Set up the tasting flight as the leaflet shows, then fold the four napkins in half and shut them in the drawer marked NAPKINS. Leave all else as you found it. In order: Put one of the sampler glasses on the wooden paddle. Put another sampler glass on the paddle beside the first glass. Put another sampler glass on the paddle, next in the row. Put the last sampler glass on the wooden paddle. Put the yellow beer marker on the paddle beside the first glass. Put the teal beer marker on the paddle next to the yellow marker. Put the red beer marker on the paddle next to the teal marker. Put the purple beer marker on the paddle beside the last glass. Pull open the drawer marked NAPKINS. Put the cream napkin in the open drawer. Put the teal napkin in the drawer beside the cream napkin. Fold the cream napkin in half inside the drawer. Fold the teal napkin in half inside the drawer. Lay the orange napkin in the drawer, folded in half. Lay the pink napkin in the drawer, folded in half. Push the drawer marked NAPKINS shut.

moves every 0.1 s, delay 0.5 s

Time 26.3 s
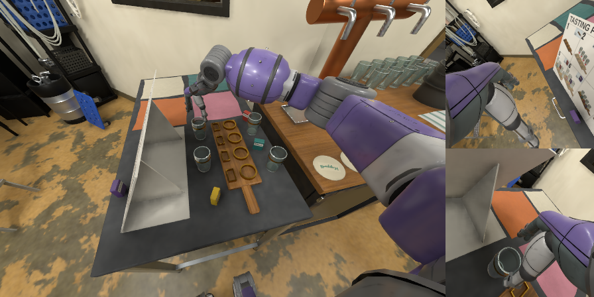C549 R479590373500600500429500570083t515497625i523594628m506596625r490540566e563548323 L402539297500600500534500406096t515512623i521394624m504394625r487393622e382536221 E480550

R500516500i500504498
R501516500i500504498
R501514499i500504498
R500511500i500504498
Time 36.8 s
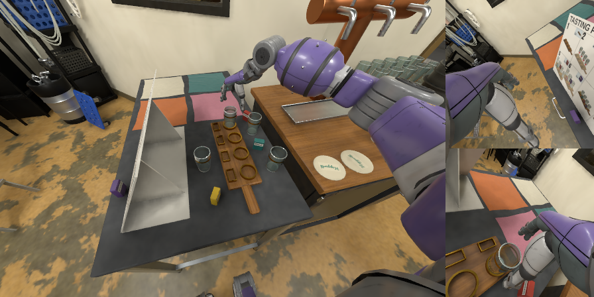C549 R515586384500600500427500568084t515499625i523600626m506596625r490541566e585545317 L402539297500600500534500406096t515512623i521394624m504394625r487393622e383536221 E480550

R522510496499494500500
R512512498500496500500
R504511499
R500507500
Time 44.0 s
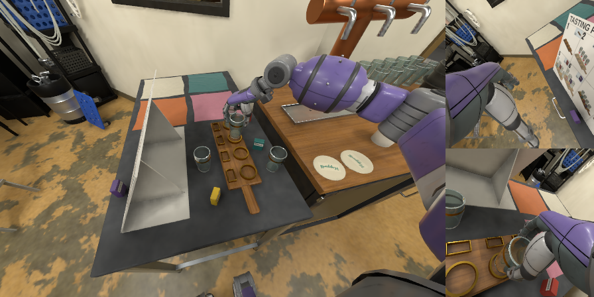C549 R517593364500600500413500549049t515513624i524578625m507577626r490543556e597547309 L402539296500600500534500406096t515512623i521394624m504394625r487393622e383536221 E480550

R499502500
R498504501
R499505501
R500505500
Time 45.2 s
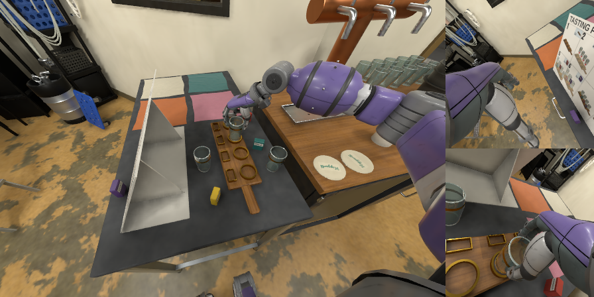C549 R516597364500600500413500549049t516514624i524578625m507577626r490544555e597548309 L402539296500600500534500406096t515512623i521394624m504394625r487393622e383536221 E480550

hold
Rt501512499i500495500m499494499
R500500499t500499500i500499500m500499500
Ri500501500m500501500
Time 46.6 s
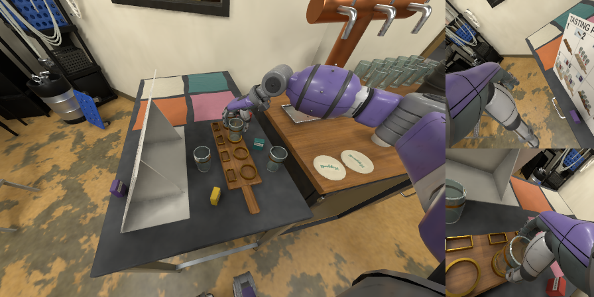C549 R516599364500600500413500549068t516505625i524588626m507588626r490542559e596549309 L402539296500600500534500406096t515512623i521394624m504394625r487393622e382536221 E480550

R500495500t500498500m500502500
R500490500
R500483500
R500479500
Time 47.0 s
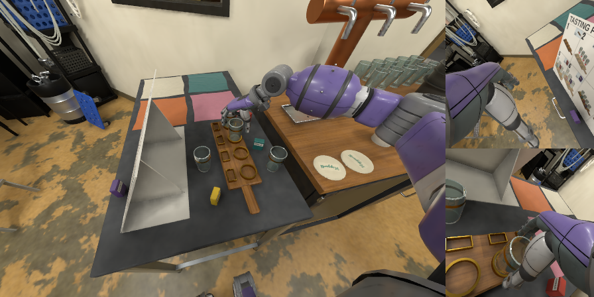C549 R516599364500600500413500549084t515497625i524596626m507596626r490541564e596549309 L402539296500600500534500406096t515512623i521394624m504394625r487393622e383536221 E480550

R500477500
R498478498
R492484490
R484490482
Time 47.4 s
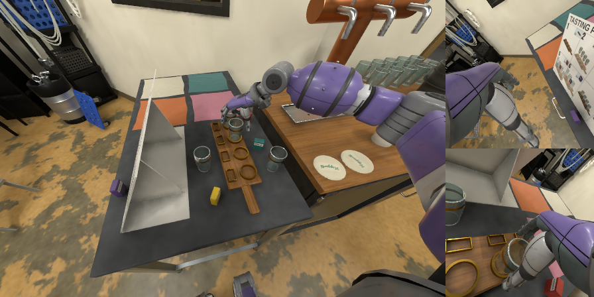C549 R516596364500600500413500549088t515495624i524598626m507598626r490540566e597548309 L402539296500600500534500406096t515512623i521394624m504394625r487393622e382536221 E480550

R477496476
R474499473e494499504
R473501470
R472500469
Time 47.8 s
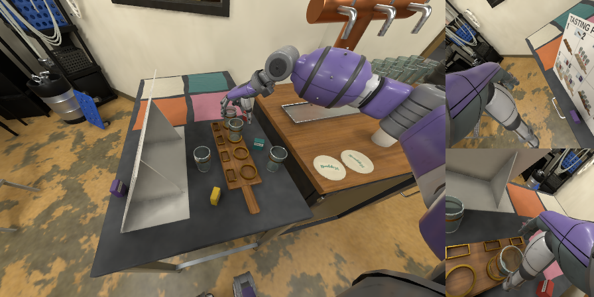C549 R516587364500600500413500549088t515495624i524598626m507598626r490540566e597545309 L402539296500600500534500406096t515512623i521394624m504394625r487393622e382536221 E480550

R473501470
R472500471
R473500470
R474501471
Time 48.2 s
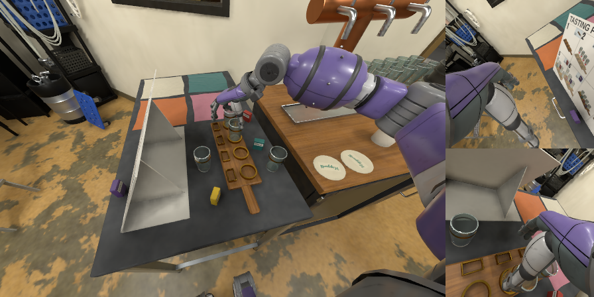C549 R505586352500600500413500549088t515495624i524598626m507598626r490540566e594545311 L402539297500600500534500406096t515512623i521394624m504394625r487393622e382536221 E480550

R478505476
R485509483
R493512492e495504502
R497511497
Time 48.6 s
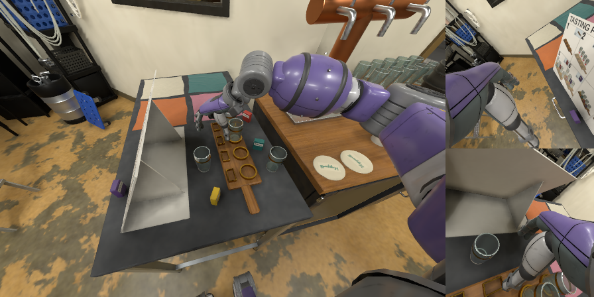C549 R493586339500600500413500549088t515495624i524598626m507598626r490540566e588547315 L402539297500600500534500406096t515512623i521394624m504394625r487393622e382536221 E480550

R500507500
hold
hold
hold
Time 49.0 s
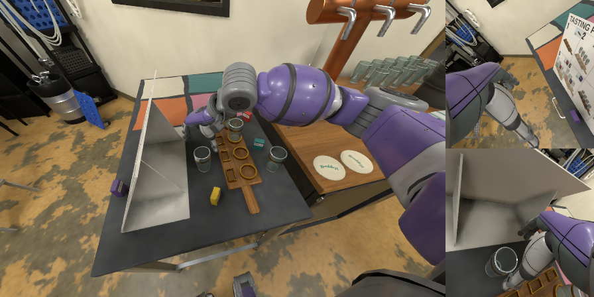C549 R487589332500600500413500549088t515495624i524598626m507598626r490540566e583550317 L402539297500600500534500406096t515512623i521394624m504394625r487393622e383536221 E480550

R500504500
R499509500
R499515500
R499518500
R500521500
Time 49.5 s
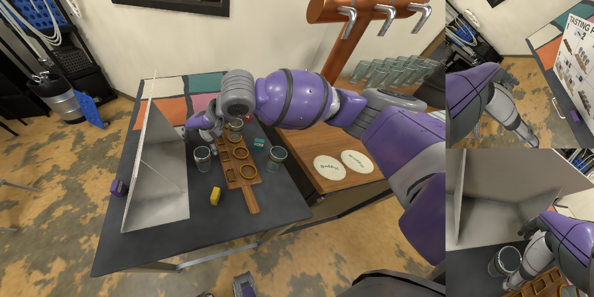C549 R487591332500600500413500549088t515495624i524598626m507598626r490540566e583550316 L402539296500600500534500406096t515512623i521394624m504394625r487393622e383536221 E480550

R500521500
R500516500
R500511500
R500506501
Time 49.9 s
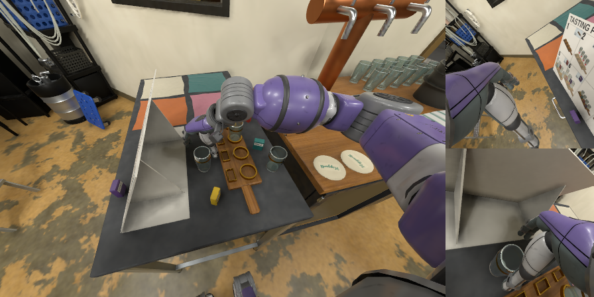C549 R486595332500600500413500549088t515495624i524598626m507598626r490540566e583552316 L402539296500600500534500406096t515512623i521394624m504394625r487393622e383536221 E480550

hold
hold
hold
Rt500505500i500496500m500496500
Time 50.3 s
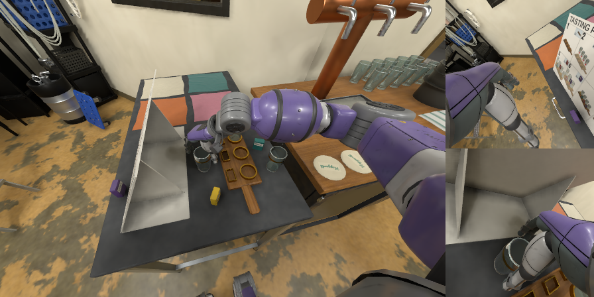C549 R486603332500600500413500549088t515495624i524598626m507598626r490540566e583556315 L402539296500600500534500406096t515512623i521394624m504394625r487393622e383536221 E480550

hold
Rm500496500
Rt500504500i500497500m500496500
Rt500504500i500497500m500496500
Rt500504500i500497500m500495500
Rt500504500i500497500m500495500
Rt500504500i500497500m500495500
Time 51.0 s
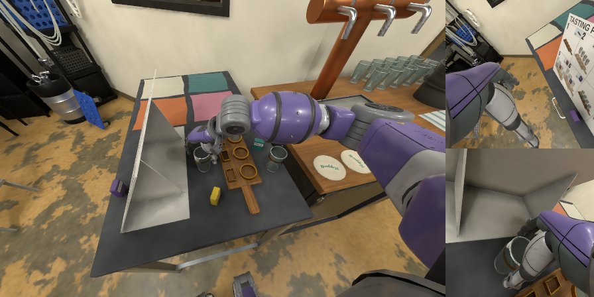C549 R486603332500600500413500549079t515500625i524594626m507594626r490540566e583557314 L402539296500600500534500406096t515512623i521394624m504394625r487393622e383536221 E480550

Rt500504500i500497500m500495500
Rt500504500i500497500m500495500
Rt500504500i500496500m500495500
Rt500504500m500495500
Rt500504500i500496500m500494500
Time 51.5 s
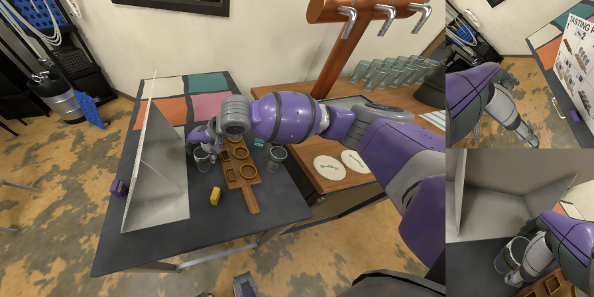C549 R486603332500600500413500549069t515505625i524590626m507588626r490540566e583557314 L402539296500600500534500406096t515512623i521394624m504394625r487393622e383536221 E480550

Rt500504500i500496500m500494500
Rt500504500i500496500m500498500
Rt500499500i500495500m500500499
Ri500495500
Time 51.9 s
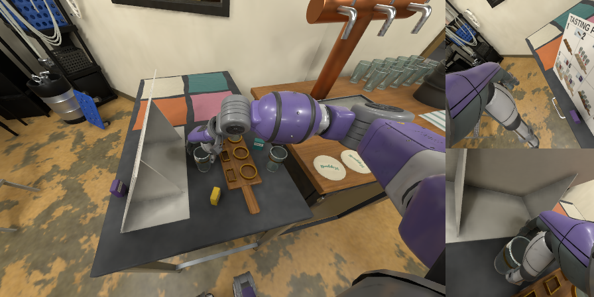C549 R486603332500600500413500549061t515509625i524587626m506583626r490540566e583557314 L402539296500600500534500406096t515512623i521394624m504394625r487393622e383536221 E480550

Ri500495500
Ri500494500
Rt500506500i499497500m500498500
Rt501515499i499494499m500494499r500500498
Rt501523497i499491498m500491498r500500497
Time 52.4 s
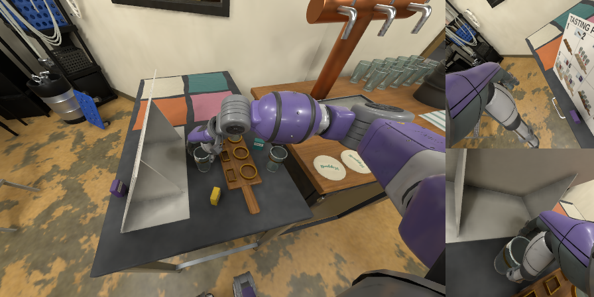C549 R486603332500600500413500549053t515511625i524580626m506579626r490540566e583557314 L402539296500600500534500406096t515512623i521394624m504394625r487393622e382536221 E480550

Rt502522497i499489498m500490498
Rt502523496i499487498m499489498r500500497
Rr500500497
hold
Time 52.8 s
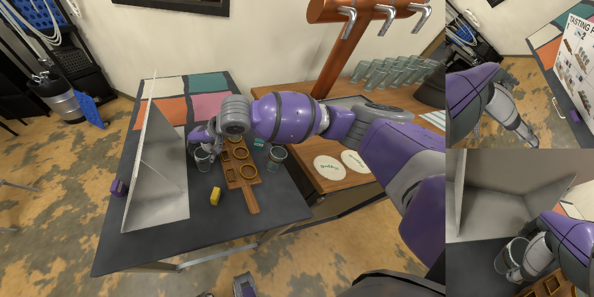C549 R486603332500600500413500549052t515511625i524577626m506578625r490540566e583557314 L402539296500600500534500406096t515512623i521394624m504394625r487393622e383536221 E480550

Rm500489497r500501497
R500498500
R500494500
R500487500r500501498
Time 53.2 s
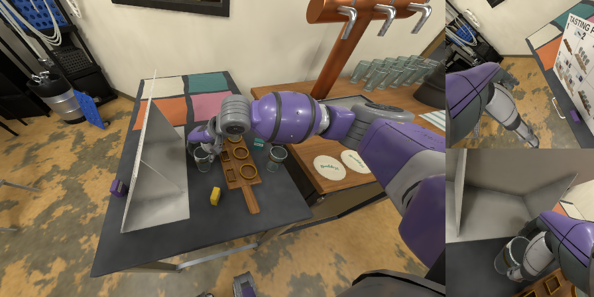C549 R486603332500600500413500549049t515513624i524577626m506577625r490540561e583557314 L402539296500600500534500406096t515512623i521394624m504394625r487393622e383536221 E480550

R500481500
R500478500
R501478500t501523496r500501499e501487503
R507481502
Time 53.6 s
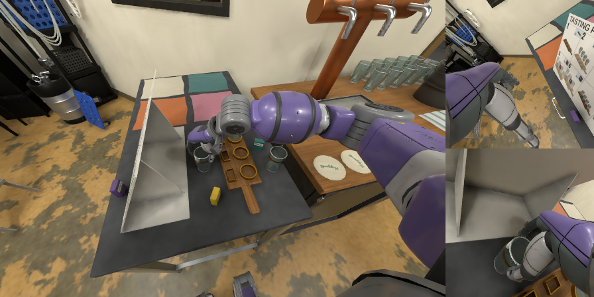C549 R486603332500600500413500549049t515513625i524577626m506577625r490541559e583557314 L402539296500600500534500406096t515512623i521394624m504394625r487393622e383536221 E480550

R516488506
R524494508
R529498510
R532499511
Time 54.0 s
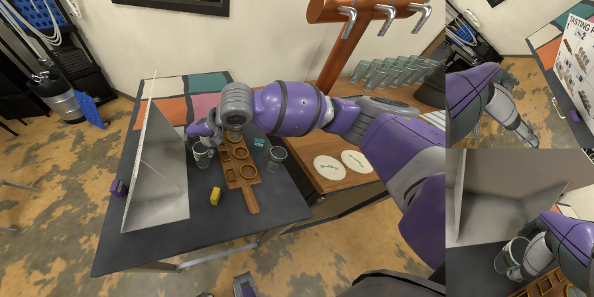C549 R486594332500600500413500549049t515513625i524577626m506577625r490542557e583553316 L402539297500600500534500406096t515512623i521394624m504394625r487393622e383536221 E480550

R533499511
R531499510
R531500511
R532500511
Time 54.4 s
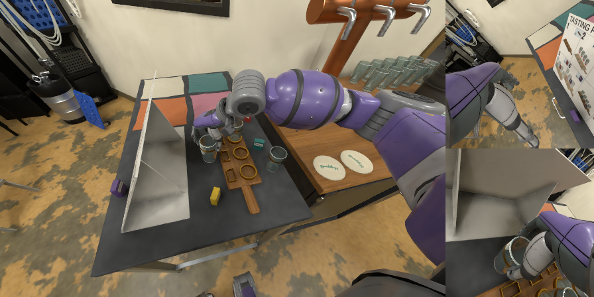C549 R495591335500600500413500549049t515513625i524577626m506577625r490543556e591549313 L402539297500600500534500406096t515512623i521394624m504394625r487393622e382536221 E480550

R533500511
R528501510
R521504508
R513506504
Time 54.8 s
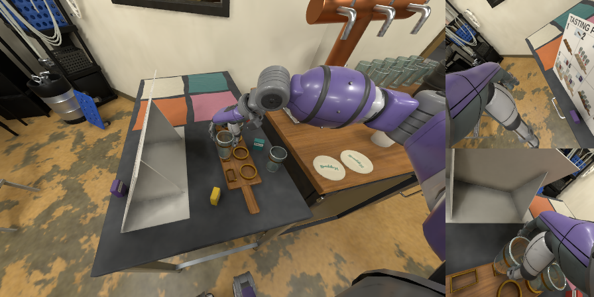C549 R508591339500600500413500549049t515513625i524577626m506577625r490543556e601546306 L402539297500600500534500406096t515512623i521394624m504394625r487393622e382536221 E480550

R506506502
R501504500
R500502500
hold
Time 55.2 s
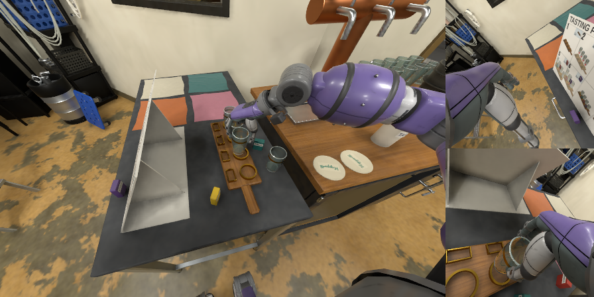C549 R519592343500600500413500549049t515513625i524577626m506577625r490543556e607544301 L402539297500600500534500406096t515512623i521394624m504394625r487393622e382536221 E480550

hold
hold
R499502500
R498504500
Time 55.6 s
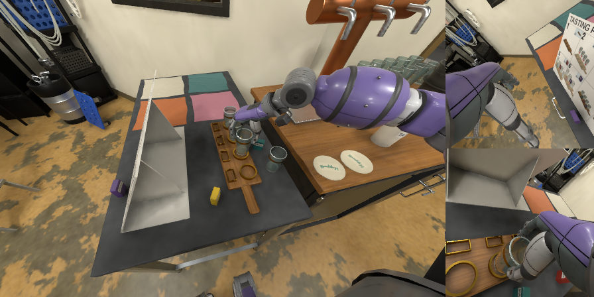C549 R521594344500600500413500549049t515513625i524577626m506577625r490543556e609543299 L402539297500600500534500406096t515512623i521394624m504394625r487393622e382536221 E480550

R499506500
R500505500
R500505500
R500506500
R500506500
R500505500
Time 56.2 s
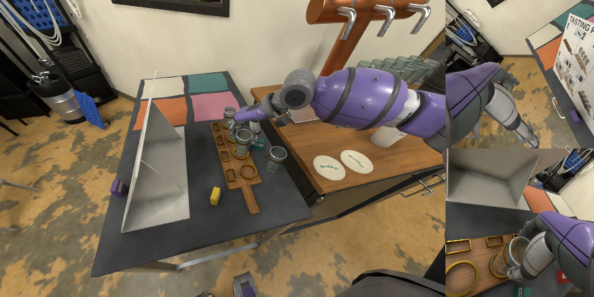C549 R521595344500600500413500549049t515513625i524577626m506577625r490543556e609544299 L402539297500600500534500406096t515512623i521394624m504394625r487393622e382536221 E480550

R500505500
R500505500
R500503500
R500502500
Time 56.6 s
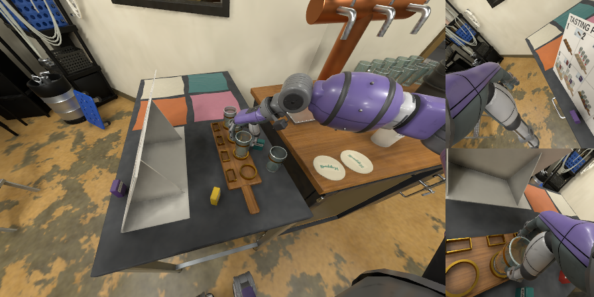C549 R521597344500600500413500549049t515513625i524577626m506577625r490543556e608545299 L402539297500600500534500406096t515512623i521394624m504394625r487393622e382536221 E480550

hold
hold
R500501500t500512499i499493499m500495499
R500500500t500501500i500500501m500500501
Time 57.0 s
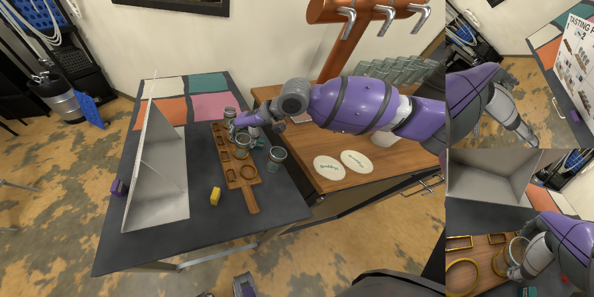C549 R521599344500600500413500549049t515513625i524577626m506577625r490543556e608545299 L402539297500600500534500406096t515512623i521394624m504394625r487393622e382536221 E480550

Rt500499500i500501500m500501500
Rt500499500i500502500m500502500
Rt500498500i500502499m500502499
Rt500498500i500503500m500503500
Rt500492500i500509500m500508500r500499504
Rt500488500i500514500m500513500r500498506
Rt500488500i500514500m500514500r500497507
Rt500493500r500499505
Rr500500504
hold
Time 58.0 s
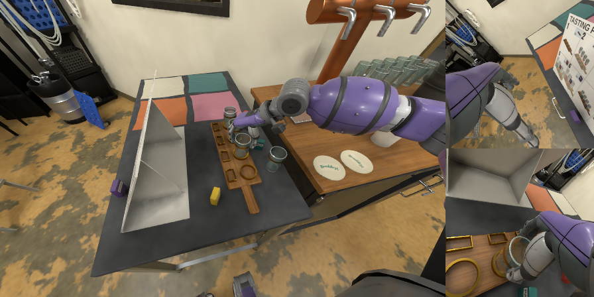C549 R521599344500600500413500549055t515510625i524580626m506580625r490543556e608545299 L402539297500600500534500406096t515512623i521394624m504394625r487393622e382536221 E480550

R500499500t500498500i500502500m500503500
R500495500e502495500
R500489500t500499500
R500482499
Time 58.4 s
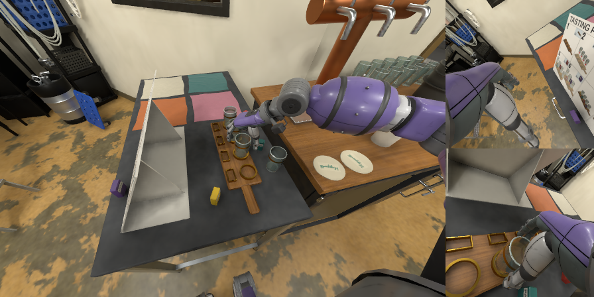C549 R521599344500600500413500549083t515497625i524596626m506595625r490540563e608545299 L402539297500600500534500406096t515512623i521394624m504394625r487393622e382536221 E480550

R500477499
R502476499
R505479498
R516485494
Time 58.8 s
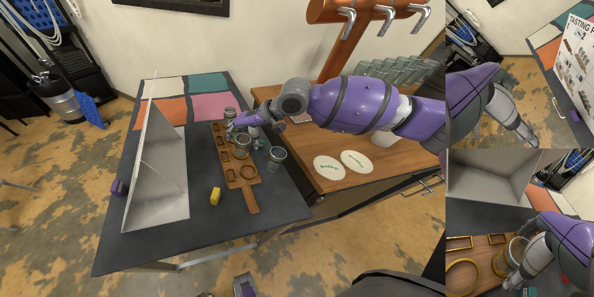C549 R521599344500600500413500549088t515495625i524598626m506598625r490541566e608545299 L402539297500600500534500406096t515512623i521394624m504394625r487393622e382536221 E480550

R528492489
R536497486
R539500484
R541501484
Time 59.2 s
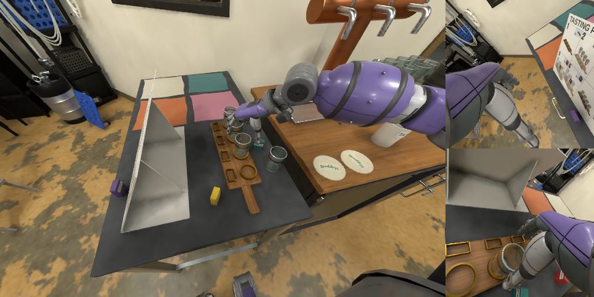C549 R521590344500600500413500549088t515495625i524598626m506598625r490541566e609542299 L402539297500600500534500406096t515512623i521394624m504394625r487393622e383536221 E480550

R539501484
R534504486
R525509490
R513512495
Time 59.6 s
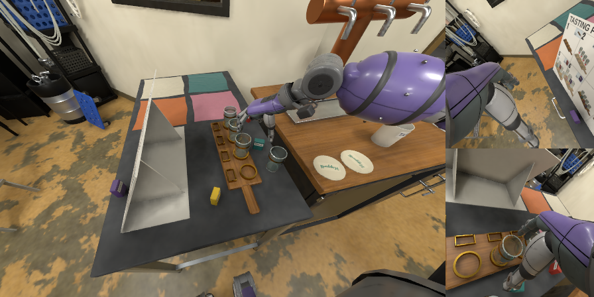C549 R531586340500600500413500549088t515495625i524598626m506598625r490541566e616537290 L402539297500600500534500406096t515512623i521394624m504394625r487393622e382536221 E480550

R505512499
R501508500
hold
hold
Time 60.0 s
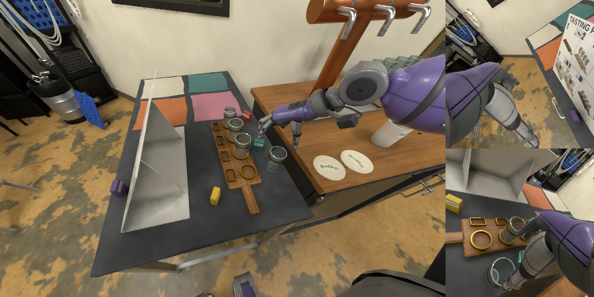C549 R548587333500600500413500549088t515495625i524598626m506598625r490541566e625528273 L402539297500600500534500406096t515512623i521394624m504394625r487393622e382536221 E480550

hold
R499504501
R499509501
R500515500
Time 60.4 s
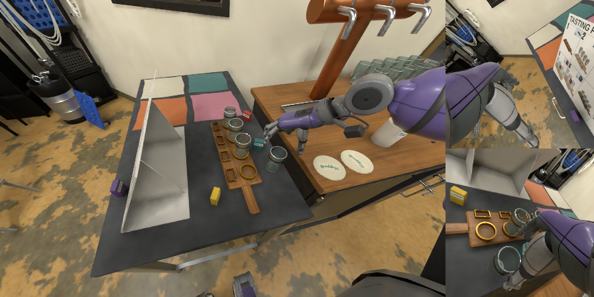C549 R551591332500600500413500549088t515495625i524598626m506598625r490541566e625527272 L402539297500600500534500406096t515512623i521394624m504394625r487393622e383536221 E480550

R500518500
R499520500
R499520500
R500516500
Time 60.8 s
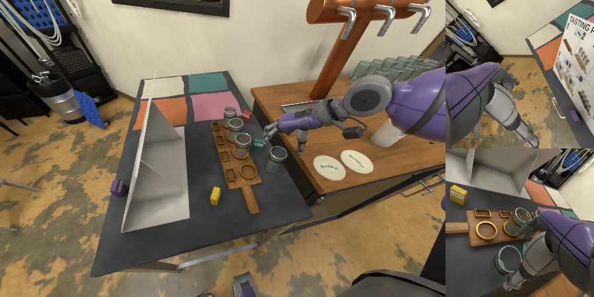C549 R551592332500600500413500549088t515495625i524598626m506598625r490541566e625528272 L402539297500600500534500406096t515512623i521394624m504394625r487393622e382536221 E480550

R500513499
hold
R500502500
hold
